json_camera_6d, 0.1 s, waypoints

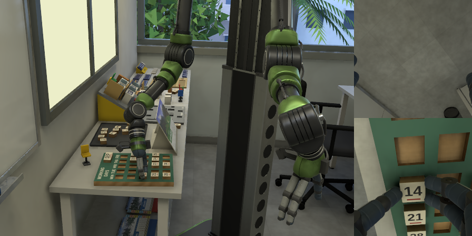R -133 213 1438, 11 93 36, -6 -35 93, 25, tips 0 -21 145, 12 21 146, -12 21 146. L 305 210 896, -3 94 33, 74 -20 64, 126, tips 0 75 145, 12 -74 147, -12 -74 147. Base. Camera 720, 3 -94 -33
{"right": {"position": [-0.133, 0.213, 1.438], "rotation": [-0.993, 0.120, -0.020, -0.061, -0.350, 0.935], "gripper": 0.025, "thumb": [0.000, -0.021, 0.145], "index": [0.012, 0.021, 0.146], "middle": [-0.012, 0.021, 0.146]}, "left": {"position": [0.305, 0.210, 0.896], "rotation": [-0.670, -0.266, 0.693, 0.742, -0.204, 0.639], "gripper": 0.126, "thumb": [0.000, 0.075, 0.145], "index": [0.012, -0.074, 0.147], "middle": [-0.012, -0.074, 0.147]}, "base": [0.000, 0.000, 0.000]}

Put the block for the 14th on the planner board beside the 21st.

{"right": {"position": [-0.133, 0.213, 1.438], "rotation": [-0.993, 0.117, -0.016, -0.057, -0.351, 0.934], "gripper": 0.012, "thumb": [0.000, -0.021, 0.145], "index": [0.012, 0.021, 0.145], "middle": [-0.012, 0.020, 0.146]}, "left": {"position": [0.305, 0.210, 0.896], "rotation": [-0.670, -0.265, 0.694, 0.742, -0.203, 0.639], "gripper": 0.126, "thumb": [0.000, 0.075, 0.145], "index": [0.012, -0.074, 0.147], "middle": [-0.012, -0.074, 0.147]}, "base": [0.000, 0.000, 0.000]}
